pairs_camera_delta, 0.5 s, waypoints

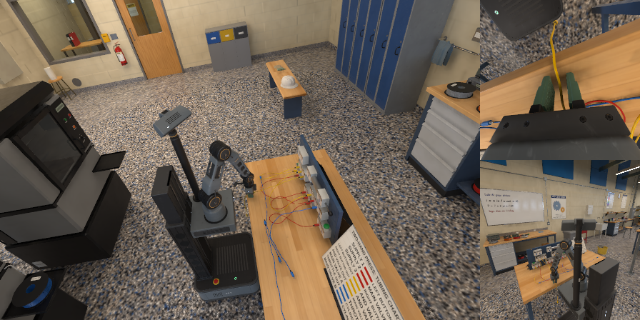R 79 246 1716, 16 74 65, 11 -67 73, 24. Base. Camera 1327, -15 -74 -65

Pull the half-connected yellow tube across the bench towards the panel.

position x=+0 y=+0 z=+0 grip=-24 | base forward=+0 left=+0 turn_left=+0.0
